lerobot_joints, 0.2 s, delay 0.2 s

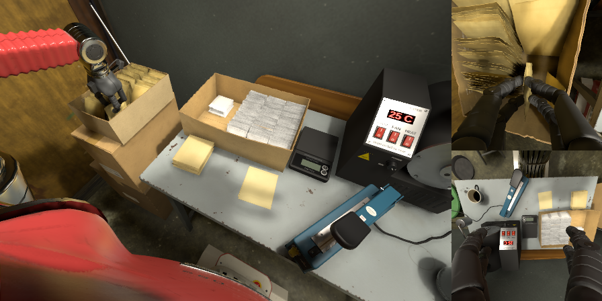R joints 135 20 -94 78 126 -107 -28, 468 -75 521, 0 0 -100, 0 100 0, 126, tips 18 -74 147, 18 74 147, -18 74 147, -18 -74 147. L joints 71 91 -79 99 73 -76 104, 402 645 124, 7 26 -96, 5 -97 -26, 0, tips 19 2 146, 18 -11 151, -18 -6 149, -18 11 149. Torso joints 407. Camera 104 35 572, 54 28 -79, 47 -88 0
{"right_j1.pos": 134.8, "right_j2.pos": 19.9, "right_j3.pos": -94.1, "right_j4.pos": 77.8, "right_j5.pos": 126.0, "right_j6.pos": -107.0, "right_j7.pos": -28.0, "right_grip.pos": 100, "right_thumb_x.pos": 18.4, "right_thumb_y.pos": -73.8, "right_thumb_z.pos": 146.7, "right_index_x.pos": 18.4, "right_index_y.pos": 73.7, "right_index_z.pos": 146.7, "right_middle_x.pos": -18.4, "right_middle_y.pos": 73.7, "right_middle_z.pos": 146.7, "right_ring_x.pos": -18.4, "right_ring_y.pos": -73.7, "right_ring_z.pos": 146.7, "left_j1.pos": 70.9, "left_j2.pos": 90.9, "left_j3.pos": -78.6, "left_j4.pos": 98.6, "left_j5.pos": 72.6, "left_j6.pos": -76.5, "left_j7.pos": 103.7, "left_grip.pos": 0, "left_thumb_x.pos": 19.4, "left_thumb_y.pos": 1.9, "left_thumb_z.pos": 146.3, "left_index_x.pos": 18.4, "left_index_y.pos": -11.3, "left_index_z.pos": 150.5, "left_middle_x.pos": -18.4, "left_middle_y.pos": -6.3, "left_middle_z.pos": 148.8, "left_ring_x.pos": -18.4, "left_ring_y.pos": 10.8, "left_ring_z.pos": 149.3, "t1.pos": 406.8}

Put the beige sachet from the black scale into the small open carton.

{"right_j1.pos": 134.8, "right_j2.pos": 19.9, "right_j3.pos": -94.1, "right_j4.pos": 77.8, "right_j5.pos": 126.0, "right_j6.pos": -107.0, "right_j7.pos": -28.0, "right_grip.pos": 100, "right_thumb_x.pos": 18.4, "right_thumb_y.pos": -73.8, "right_thumb_z.pos": 146.7, "right_index_x.pos": 18.4, "right_index_y.pos": 73.6, "right_index_z.pos": 146.7, "right_middle_x.pos": -18.4, "right_middle_y.pos": 73.6, "right_middle_z.pos": 146.7, "right_ring_x.pos": -18.4, "right_ring_y.pos": -73.6, "right_ring_z.pos": 146.7, "left_j1.pos": 71.0, "left_j2.pos": 91.0, "left_j3.pos": -78.5, "left_j4.pos": 98.9, "left_j5.pos": 72.6, "left_j6.pos": -76.7, "left_j7.pos": 104.0, "left_grip.pos": 6, "left_thumb_x.pos": 18.3, "left_thumb_y.pos": 14.2, "left_thumb_z.pos": 146.7, "left_index_x.pos": 18.4, "left_index_y.pos": -14.1, "left_index_z.pos": 146.8, "left_middle_x.pos": -18.4, "left_middle_y.pos": -13.9, "left_middle_z.pos": 147.0, "left_ring_x.pos": -18.4, "left_ring_y.pos": 14.4, "left_ring_z.pos": 146.4, "t1.pos": 406.8}
